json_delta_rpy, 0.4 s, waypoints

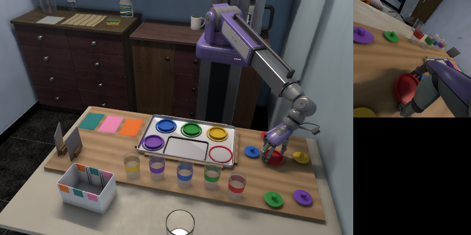R 669 342 870, 0 0 -100, 68 -73 0, 74, tips 15 2 122, 24 91 123, 6 90 123, -8 31 75, -17 31 66. Base. Camera 1564 181 1662, -77 -22 -60, -29 96 2

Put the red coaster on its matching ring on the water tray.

{"arm": {"position": {"x": 1.0, "y": -1.3, "z": 8.9}, "rotation": {"roll": 0.2, "pitch": 0.1, "yaw": 0.1}, "grip": 0.64, "thumb": {"thumb_x": 0.9, "thumb_y": 13.8, "thumb_z": 0.0}, "index": {"index_x": -0.7, "index_y": -9.2, "index_z": 1.0}, "middle": {"middle_x": 0.0, "middle_y": -5.0, "middle_z": 0.1}, "ring": {"ring_x": 0.0, "ring_y": -1.7, "ring_z": -6.2}, "little": {"little_x": 1.6, "little_y": -1.1, "little_z": -6.8}}, "base": {"forward": -0.1, "left": -0.1, "turn_left": 0.0}}
